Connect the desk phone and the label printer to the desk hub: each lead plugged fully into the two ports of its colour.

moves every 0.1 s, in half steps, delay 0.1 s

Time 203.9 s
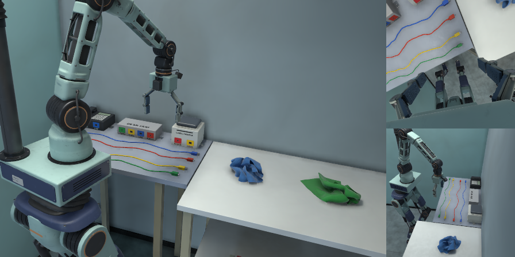C524 R475630569500600500587500451138e427513511

hold
B502503504
B507509515
B512518529
B517525541
B520530548
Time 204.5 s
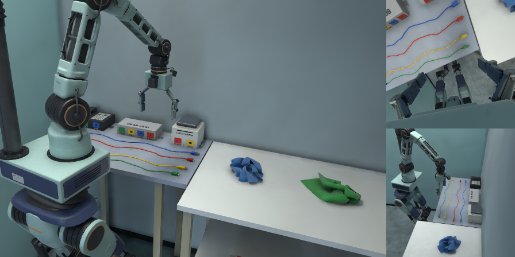C524 R467630578499600500590501456138e424513517

B520530549
B518527544
B515521535
B509513522
hold
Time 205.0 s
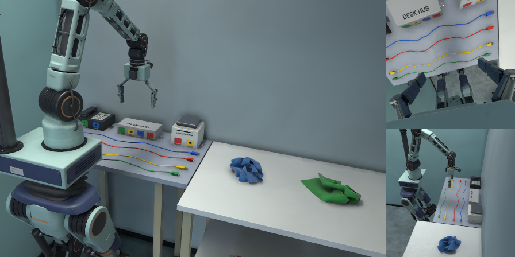C524 R442630603500600500596500471138e409513536

hold
hold
hold
hold
hold
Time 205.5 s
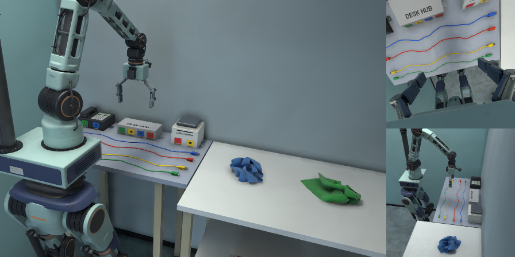C524 R443630603500600500596500471138e409513536

R482510513502490500460
R462524528504480499460
R440536543504468499460
R427544553506460499460
R416550561508456499460
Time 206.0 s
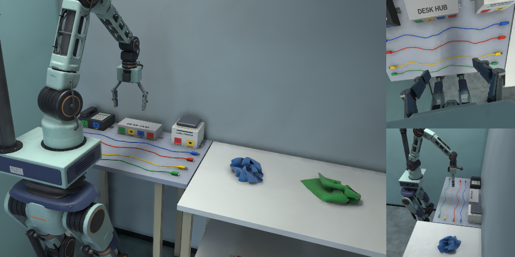C524 R433635609500600502599501489111e409514539

R410552564510452499460
R407554566508450501460
R407554568508450503460
R409554568509450505470
R409554566511450504500
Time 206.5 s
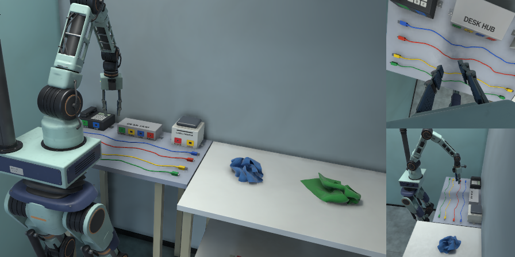C524 R409650627497600509594500534038e410520554

R409554566509450505500
R407554566509450505500
R407554568509450505500
R407554566507450507500
R407550566507450507500
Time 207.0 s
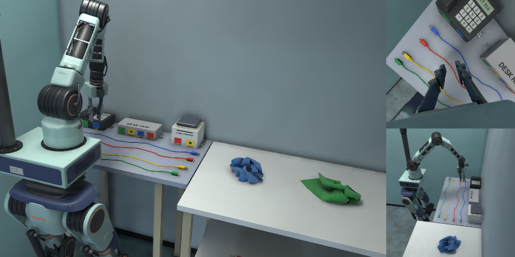C524 R383664644487598512568500573030e410533573

R409546566507452507500
R416538561505458507500
R429532553503464508500
R447522540503472506500
R463514526505480503500
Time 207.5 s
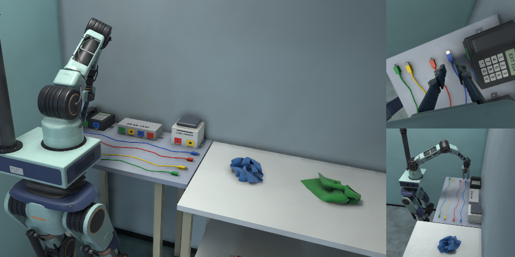C524 R361675660477597507535501594030e408553590

R482506513
hold
R500498502500500500500
hold
R500500500
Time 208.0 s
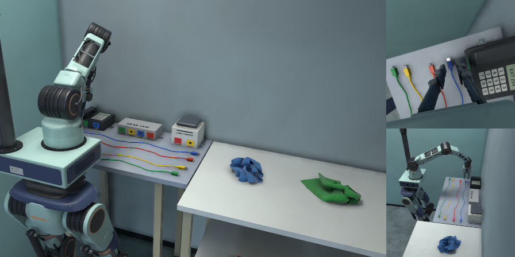C524 R357676662476597507529500596030e407557593

R500502498
R501514496
R501528494
R501542494
R499546494
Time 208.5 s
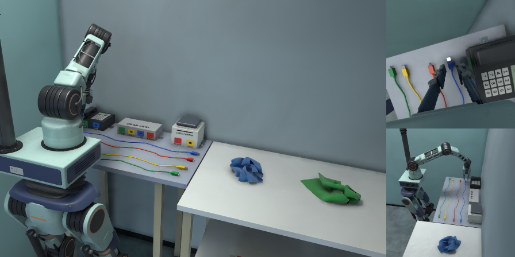C524 R357682661475597507529500596030e407560595

R499538496
R500528498
R500514500502500502500
hold
R502498500500500500500
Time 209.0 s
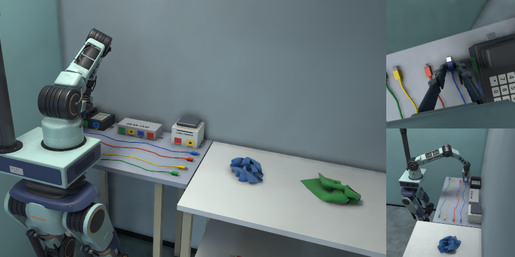C524 R357688661475596508529500596030e407564596

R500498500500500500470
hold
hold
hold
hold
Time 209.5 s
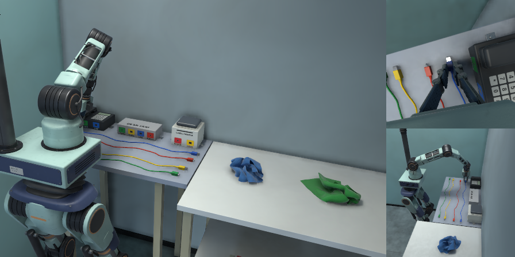C524 R357688661475596508529500596015e407563596

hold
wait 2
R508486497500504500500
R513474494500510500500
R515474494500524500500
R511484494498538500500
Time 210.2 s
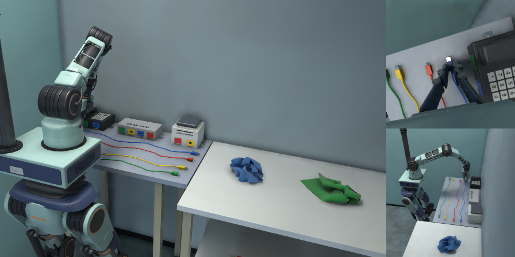C524 R359684660475596510534500594015e407558594

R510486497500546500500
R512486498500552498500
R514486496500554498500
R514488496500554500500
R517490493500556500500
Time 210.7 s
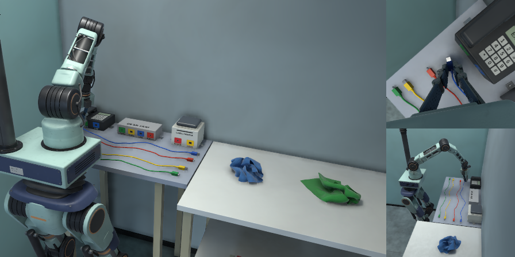C524 R362681659481597518569500573015e400551590

R517494493500556500500
R517496493500554500500
R517498493500554498500
R517500493500556498500
R517502493502554500500
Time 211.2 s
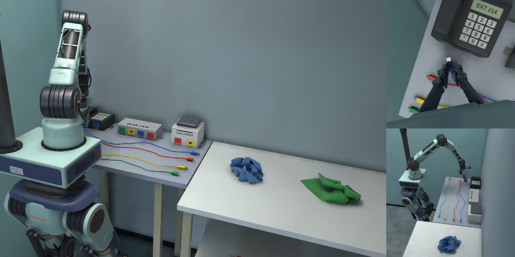C524 R367680657492597525596500529015e387544586

R517502493502554500500
R519502495500554500500
R518504497500546498500
R519504503500536498500
R520506511500522500500
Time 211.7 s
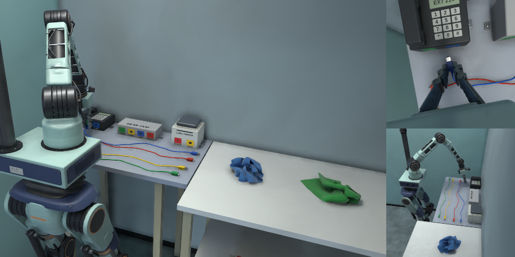C524 R372681656505597526598500480015e372545583

R519508519
R513506516
hold
hold
hold
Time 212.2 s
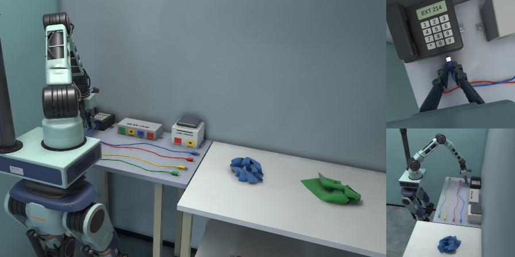C524 R375682659508597525596500471015e372547585

R503502506
R505504509500498500500
R506504513
R504500514
R504498516
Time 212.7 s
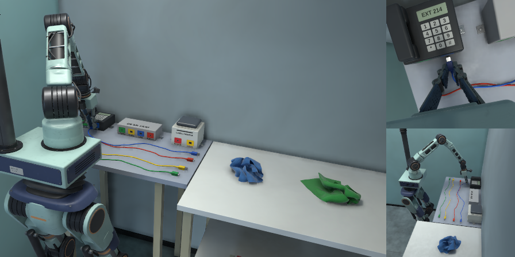C524 R376683661507597525596500472015e373548586

R507498517
R507500521
R508496525506500499500
R508496527
R509494533508500499500
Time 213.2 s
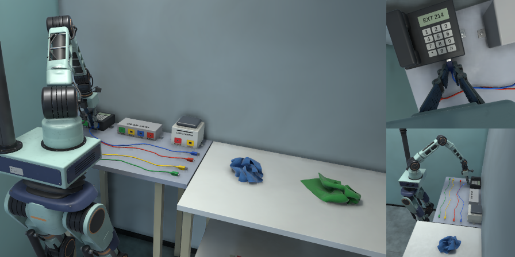C524 R377683663507597524596500472015e374551587

R512492539510500499500
R513492545512500498500
R512492539512500498500
R511492537
R508494527510500499500
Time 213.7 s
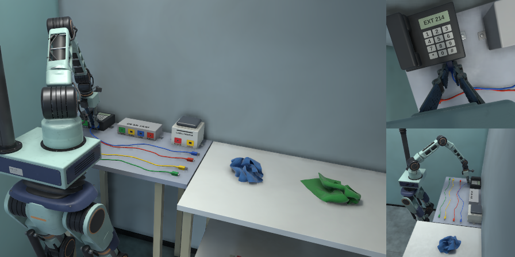C524 R377683665507597524596500472015e374551588

R505494518508500499500
R501496508506500499500
R500498498504500499500
R500498498
R500498498
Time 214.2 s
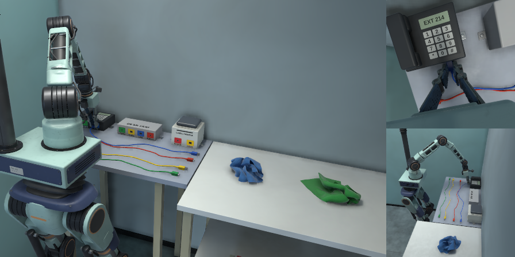C524 R377683665507597525596500472015e374550587

R500498498500500500500
hold
hold
R500498498500500500515
hold
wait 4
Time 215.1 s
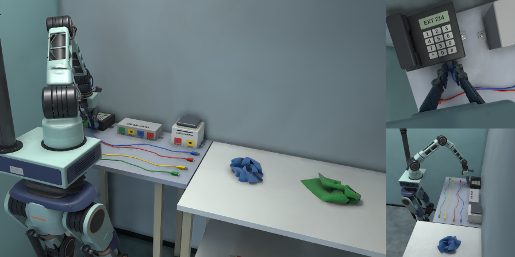C524 R377682664507596525596500472027e373550587

R500498498
R499480490
R501458480500502500500
R517440465500510500500
R542436453500522500500
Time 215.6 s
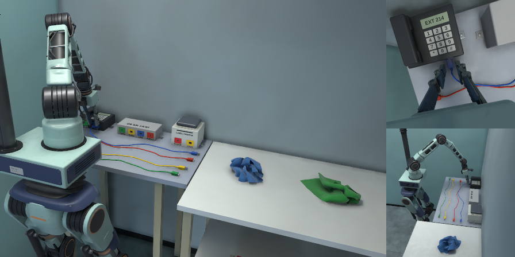C524 R378676661508596525595500470030e374543582

R576454452500532500500
R602478455498538500500
R617496458498538500500
R620502462500538500500
R620502462500540500500
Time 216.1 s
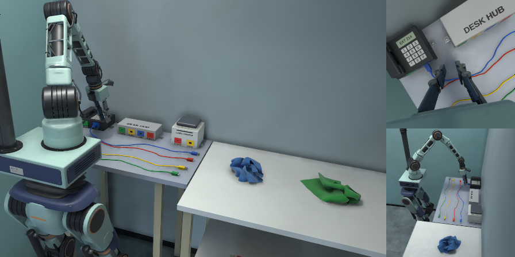C524 R402668649515596522582500443030e381535576

R622502462498540500500
R620502464498538500500
R620504462500538498500
R619502460500540498500
R617502460500540500500
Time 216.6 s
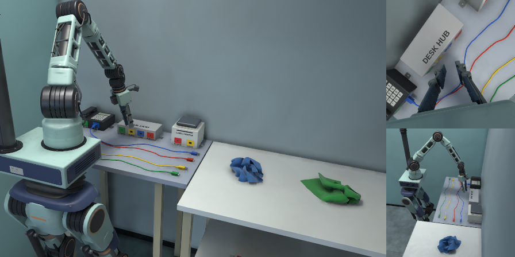C524 R431669641521597516559500419030e390535578

R618502462500538500500
R620504462500538498500
R620502462500538498500
R618502462500538500500
R620502462500540500500
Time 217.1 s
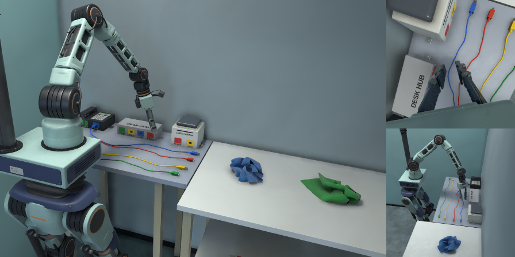C524 R463670630525597507526500403030e403539581

R618506462500540498500
R618510462500538498500
R612516465500536500500
R601520469500534500500
R585524473502530498500
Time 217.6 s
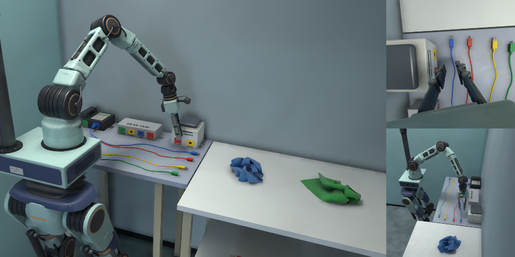C524 R495672621525597497490500401030e420549585

R562520481502520498500
R544512485500514498500
R521506493
R506502499
hold
